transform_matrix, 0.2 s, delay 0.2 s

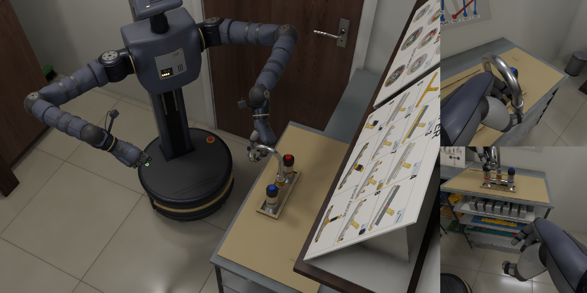R 459 -251 141, -23 44 -87, 88 47 0, 20, tips 15 22 124, 15 72 125, 6 43 74, -10 41 66, -21 39 59. L 668 102 167, 14 -55 -82, -97 -26 1, 9, tips 15 -29 124, 15 -63 125, 6 -43 71, -10 -40 63, -21 -39 57. Base. Camera 1636 -370 1556, -59 21 -77, 41 91 -7
right matrix: -0.410 0.882 -0.232 0.459 0.764 0.471 0.441 -0.251 0.499 0.003 -0.867 0.141; gripper: 0.020; thumb: 0.015 0.022 0.124; index: 0.015 0.072 0.125; middle: 0.006 0.043 0.074; ring: -0.010 0.041 0.066; little: -0.021 0.039 0.059
left matrix: 0.215 -0.966 0.142 0.668 -0.792 -0.258 -0.554 0.102 0.572 0.007 -0.820 0.167; gripper: 0.009; thumb: 0.015 -0.029 0.124; index: 0.015 -0.063 0.125; middle: 0.006 -0.043 0.071; ring: -0.010 -0.040 0.063; little: -0.021 -0.039 0.057
base: 0.000 0.000 0.000

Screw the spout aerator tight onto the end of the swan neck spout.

right matrix: -0.409 0.882 -0.232 0.459 0.764 0.471 0.441 -0.251 0.499 0.003 -0.867 0.141; index: 0.015 0.071 0.125; middle: 0.006 0.044 0.074; little: -0.022 0.040 0.060
left matrix: 0.662 -0.594 0.458 0.666 -0.484 -0.805 -0.344 0.101 0.573 0.006 -0.820 0.167; gripper: 0.000; thumb: 0.017 -0.044 0.120; index: 0.018 -0.049 0.121; middle: 0.007 -0.044 0.066; ring: -0.010 -0.040 0.058; little: -0.021 -0.040 0.053
